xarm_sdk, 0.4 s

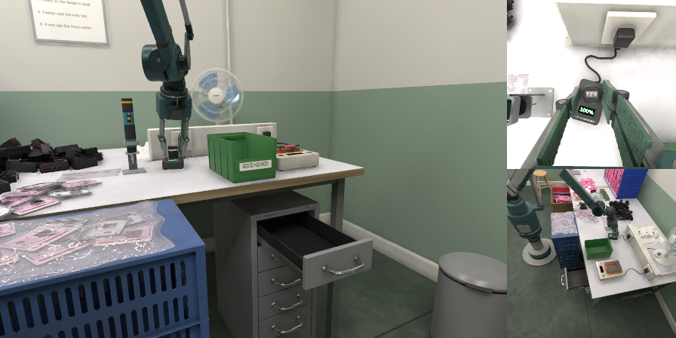R 465 974 303, 0 41 -91, 100 0 0, 50. Camera 246 -167 467, 42 88 -22, 90 -44 -2
arm.set_servo_cartesian([464.6, 974.1, 302.7, -180.0, -24.1, 90.1])
arm.set_gripper_position(259)

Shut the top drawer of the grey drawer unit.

arm.set_servo_cartesian([464.8, 965.6, 329.8, -180.3, -24.4, 90.8])
